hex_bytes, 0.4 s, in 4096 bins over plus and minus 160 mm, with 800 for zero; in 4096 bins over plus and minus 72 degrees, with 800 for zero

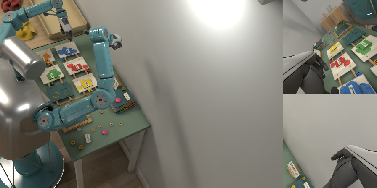R 3 1198 1063, 0 100 0, 71 0 71, 72, tips 15 -12 123, 16 106 124, 6 44 74. L -288 1510 1424, 0 100 0, -63 0 77, 33, tips 15 -14 109, 15 -80 110, 6 -44 74. Base. Camera 1665, 10 82 56, 99 -12 0

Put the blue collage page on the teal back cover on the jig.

8008008008008008004178008008008008008008008008007947FEC5F7F87FD904A79800800800800800800800800800800800800
